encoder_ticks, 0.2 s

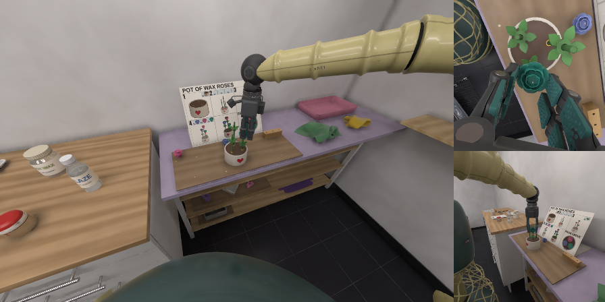R joints 126 21 67 104 122 76 -16, 651 65 169, -2 0 -100, 100 -3 -2, 38. Torso joints 522. Camera 131 20 527, 72 18 -67, 25 -97 0
3481,2284,2815,3229,3440,2910,1864,38,522

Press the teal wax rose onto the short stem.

3479,2284,2813,3231,3437,2906,1865,24,522
